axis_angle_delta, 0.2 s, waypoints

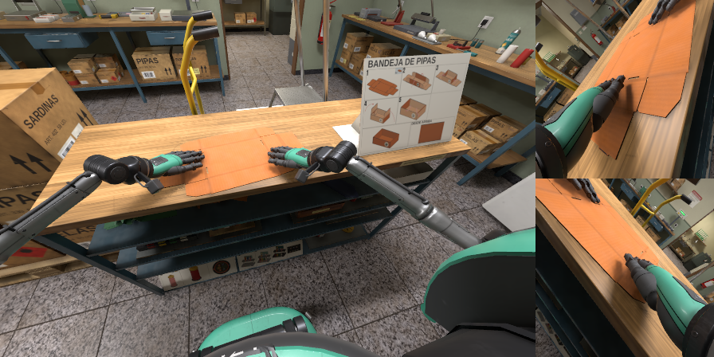R 517 -215 832, 15 6 -99, 91 39 16, 30, tips 56 104 74, 27 143 98, 4 155 100, -18 145 97, -39 120 89. L 572 125 830, 13 -11 -98, -73 66 -17, 31, tips 55 -104 74, 26 -144 97, 4 -156 100, -17 -145 97, -40 -123 86. Base. Camera 130 -22 1298, 63 -19 -75, -26 -96 3

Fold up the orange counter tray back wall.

right position: -0.2 0.6 -0.4; rotation: -0.11 0.23 0.97 5.1; gripper: 2.9; thumb: 0.1 0.0 0.0; index: 0.0 0.1 -0.1; middle: 0.1 -0.4 0.5; ring: 0.0 0.0 0.0; little: -0.1 0.2 -0.3
left position: -2.9 1.0 -1.3; rotation: 0.34 0.92 0.20 1.4; gripper: 1.8; index: 0.1 0.0 -0.4; middle: 0.0 0.4 0.4; ring: -0.1 0.0 0.0; little: 0.0 -0.1 -0.1
base: 0.0 0.0 0.0
